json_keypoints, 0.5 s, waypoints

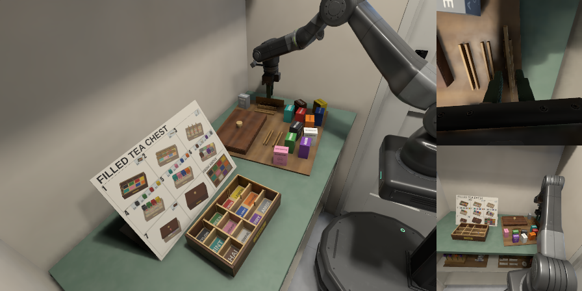R 663 -295 70, 0 0 -100, -1 -100 0, 21. Base. Camera 348 755 667, 41 -65 -64, -89 -45 -11
{"arm": {"points": [663.1, -295.6, 189.8, 663.3, -275.0, 69.9, 663.1, -315.8, 69.8]}, "base": [0.0, 0.0, 0.000]}

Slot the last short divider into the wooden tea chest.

{"arm": {"points": [662.5, -294.9, 163.9, 662.9, -284.7, 43.9, 662.8, -304.7, 43.9]}}
